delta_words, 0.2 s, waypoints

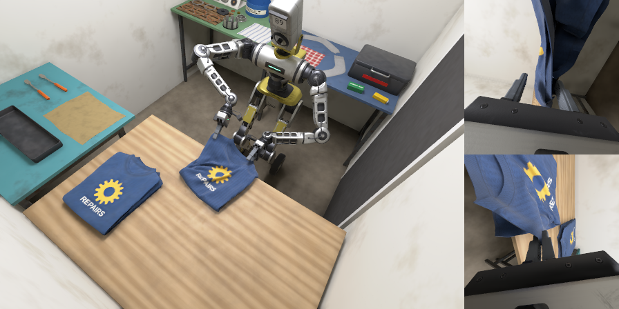R -6 960 820, -34 53 -77, -21 -85 -49, 5. L 167 1041 731, -56 0 -83, 0 100 0, 56. Base. Camera 1841, 7 80 60, 100 -8 0

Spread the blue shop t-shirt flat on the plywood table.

R right 0 tipaway 0 open 2 L right 3 up 19 near 6 tipaway 0 close 10 B500500500
